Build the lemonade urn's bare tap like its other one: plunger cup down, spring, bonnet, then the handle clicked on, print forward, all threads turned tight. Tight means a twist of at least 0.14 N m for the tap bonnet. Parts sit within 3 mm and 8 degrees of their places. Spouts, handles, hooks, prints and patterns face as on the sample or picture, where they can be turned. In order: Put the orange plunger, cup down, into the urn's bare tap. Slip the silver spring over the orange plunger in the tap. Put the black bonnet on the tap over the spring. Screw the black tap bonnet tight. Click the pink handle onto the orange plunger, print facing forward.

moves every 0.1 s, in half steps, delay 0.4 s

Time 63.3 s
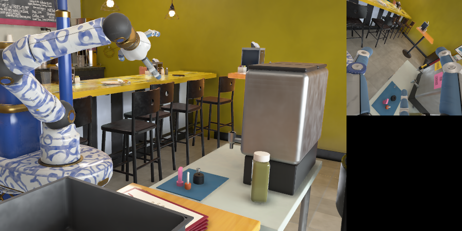C512 R477512529522530593597488481142t500418647i571541647m429541647e387520478

hold
B501504500
B503514500
B505528500
B507541500
B509551500
B510556500
B511558499
B510555499
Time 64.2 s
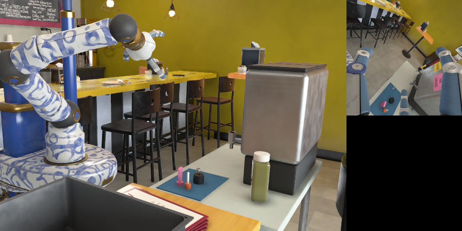C512 R483512537522530593597488481142t500418647i571541647m429541647e393520486

B509548500
B507538500
B505525500
B502511500
hold
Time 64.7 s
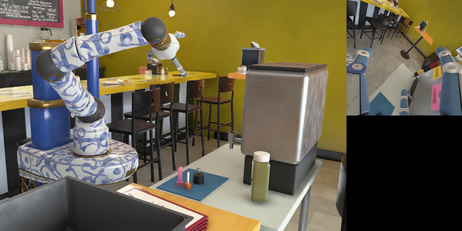C512 R502512560522530593597488481142t500418647i571541647m429541647e412520508

hold
hold
hold
hold
hold
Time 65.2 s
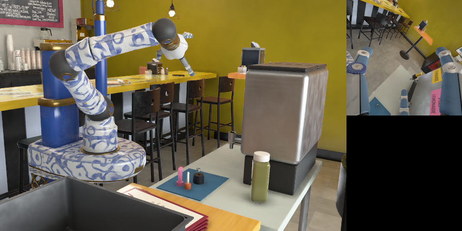C512 R506512564522530593597488481142t500418647i571541647m429541647e416520513

R500498502498502500500
R499494504497508503500
R498488509493516504500e472482519
R497482513489526507500e460474530
R500480518488534509500e449464543
R504484524486542511500e442454559
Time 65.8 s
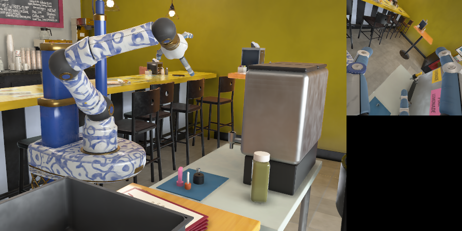C512 R506511564524531592597488479142t500418647i571541647m429541647e415519514

R511490528485550514500e438448576
R519498528483556516500e441444590
R531512528483562516500e453442604
R542528523485564516500e463442614
R551548517487566515500
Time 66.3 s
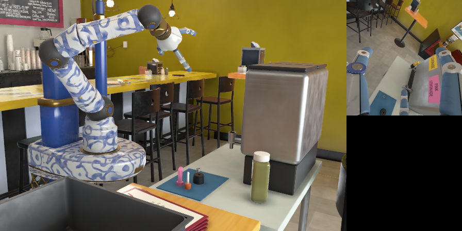C512 R507507569548545576586493450142t500418647i571541647m429541647e402509527

R556566503491566514500
R559584490493566514500
R557600478495562514500e536458609
R550612468499558513500e552464599
R539620458503554512500e562470580
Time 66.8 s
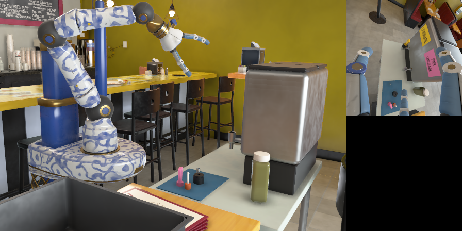C512 R519517573572561533546495411142t500418647i571541647m429541647e395494556

R528620452504550509500e568476560
R516614455506544509500e568482543
R506606457508538506500e565488530
R499594463509532504500e556494520
R493578471509526504500
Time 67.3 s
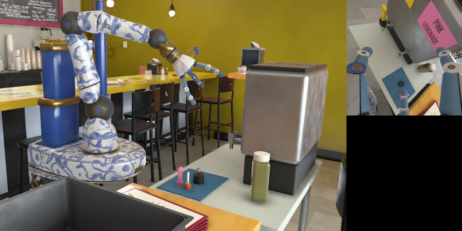C512 R531546563572570496497497400142t500418647i571541647m429541647e409485579

R491560478509520502500
R492540483506514501500
R496522491
R499508496500502502500
R500502500
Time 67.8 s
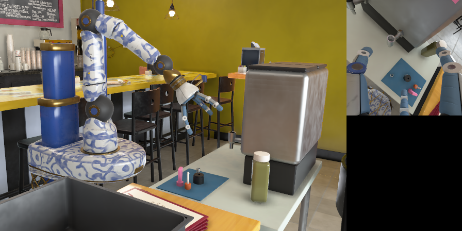C512 R531569554565574483470505405142t500418647i571541647m429541647e422483583

hold
hold
R495502487501498506500t500503500i497498500m503498500
R489508472503496514500t500509500i492496500m508496500
R485512462505494521500t500512500i490494500m510494500
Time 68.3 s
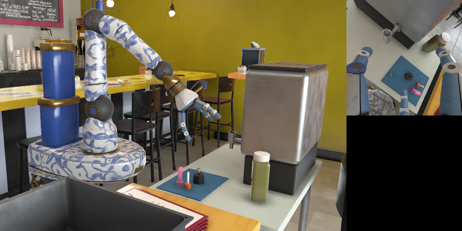C512 R531572553564574482467506406142t500418647i571541647m429541647e424483583

R482516457504492526500t500511500i491495500m509495500
R481518453505492528500t500508500i491495500m509495500
R483518453505492528500t500506500i491495500m509495500
R483518455505492528500t500505500i491495500m509495500
R481520455505492528500t500505500i491495500m509495500
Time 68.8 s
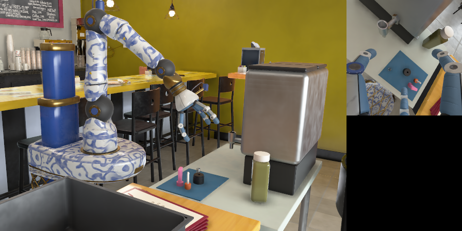C512 R528575546554583487470504405125t500430647i561535647m439535647e428483580

R482524457505492528500t500506500i491494500m509494500
R484526457505492528500t500507500i491494500m509494500
R484526457505492528500t500508500i490494500m510494500
R484528457505494528500t500509500i490494500m510494500
R484530461504494526500t500508500i490494500m510494500
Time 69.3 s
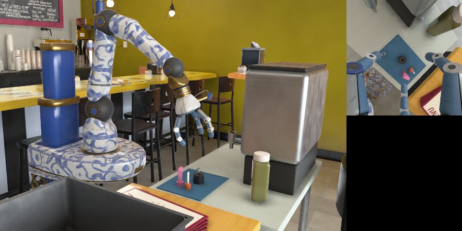C512 R522581535533594494477502403099t500439647i548528647m452528647e441484576

R487534462502492526500t500508500i489494500m511494500
R487540464502492524500t500509500i489494500m511494500
R486546468503494520500t500512500i489494500m511494500
R488544476t500512500i489494500m511494500
R492538485t500513499i489494499m510494499
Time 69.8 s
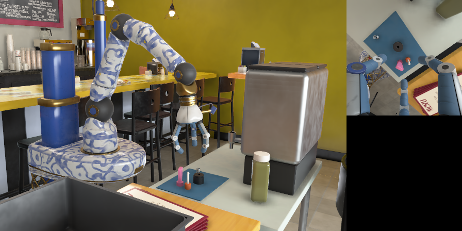C512 R518588524509600499484501401070t500451647i534519647m466519647e456489570

R497522495t500513499i494497499m506497499
Rt500513500i496498500m505498500
Rt500511500i498499500m502499500
Rt500506498i489493496m511493496
Rt500502500i499499500m501499500
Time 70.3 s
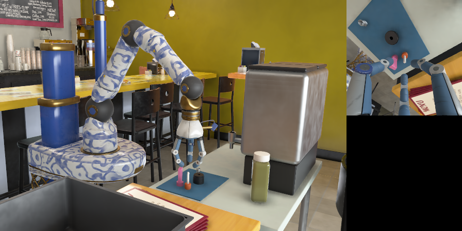C512 R515599519501600501486501401035t500469646i519511647m480511647e464494565

R500508500t500505498i494497497m506497497
R500522500t500513495i488493493m512493493
R500534498498500500500t500499501i502502501m498501501
R500536498t500497502i506504503m494504503
R500532500i510506505m490506505
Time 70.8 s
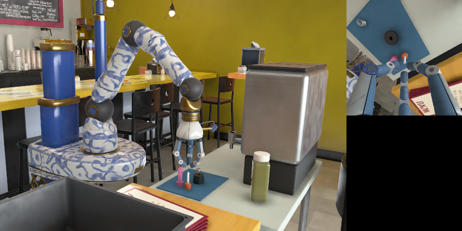C512 R515599519501600500486500401019t500479646i514508645m486508645e465494565

R500524502
R500516500
hold
hold
hold
